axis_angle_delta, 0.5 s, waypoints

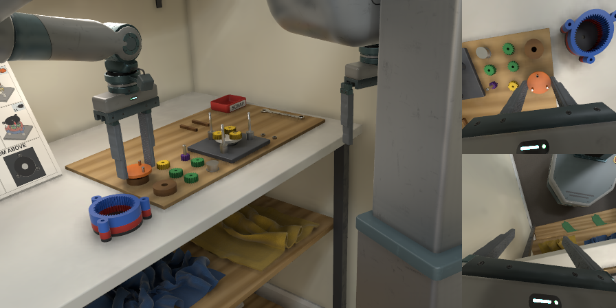R 415 -316 32, 0 0 -100, 0 100 0, 128. L 527 212 42, 0 0 -100, -37 93 0, 62. Base. Camera -481 466 486, 83 -39 -39, -45 -89 -7

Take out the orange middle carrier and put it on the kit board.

right position: 0.0 0.0 0.0; rotation: -0.12 -0.99 0.06 0.1
left position: -0.1 0.0 -0.7; rotation: 0.86 -0.20 -0.47 0.1; gripper: 5.8
base: 0.0 0.0 0.0
